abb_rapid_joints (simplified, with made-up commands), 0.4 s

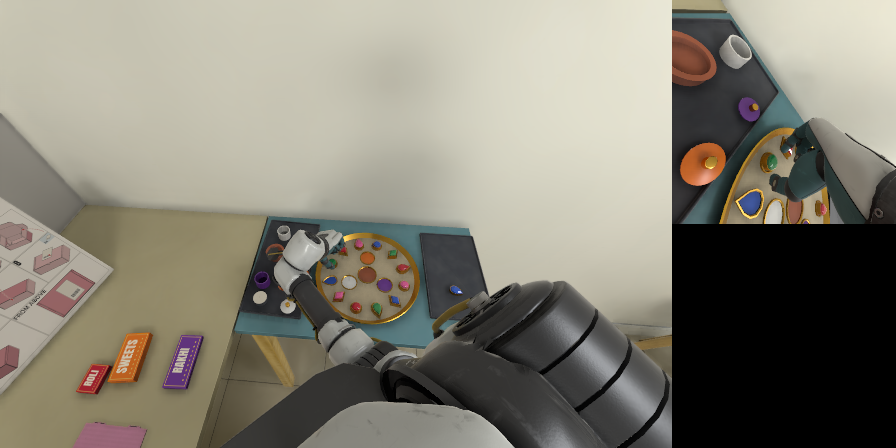R joints 11 -3 75 -42 -71 44, 449 -318 817, -22 -25 -94, 76 -65 0, 22, tips 15 21 124, 15 72 125, 6 44 68, -10 42 60, -22 40 54. Torso joints 449. Base. Head -36 50. Camera 54 -48 1547, 52 -37 -77, -58 -81 0
MoveAbsJ [10.5,-2.6,74.8,-42.2,-70.6,43.6], v10, fine, tool0;
g_MoveTo 22.0;
Set_thumb [14.9,21.3,124.1];
Set_index [15.2,72.5,125.3];
Set_middle [6.3,44.1,68.2];
Set_ring [-10.2,41.6,59.6];
Set_little [-22.0,40.2,54.3];
Set_torso [448.9];
Set_base [0.0,0.0,0.0];
Set_head [-35.7,50.0];

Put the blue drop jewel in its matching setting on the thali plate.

MoveAbsJ [4.4,3.7,83.2,-37.2,-80.6,52.2], v200, fine, tool0;
g_MoveTo 21.7;
Set_thumb [14.9,21.5,124.1];
Set_index [15.2,72.2,125.3];
Set_middle [6.4,43.9,73.7];
Set_ring [-10.2,40.9,63.9];
Set_little [-22.0,40.2,57.3];
Set_base [0.0,0.1,0.0];
